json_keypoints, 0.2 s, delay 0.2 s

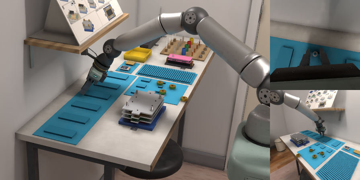R 785 -152 21, 50 13 -86, 26 -96 0, 28. Camera 67 1387 839, 28 -86 -43, -94 -33 5
{"arm": {"points": [725.2, -167.5, 124.2, 778.4, -128.6, 21.2, 791.0, -174.5, 21.3]}}

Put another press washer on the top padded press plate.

{"arm": {"points": [725.3, -167.2, 124.3, 780.5, -135.5, 21.3, 788.9, -166.9, 21.2]}}
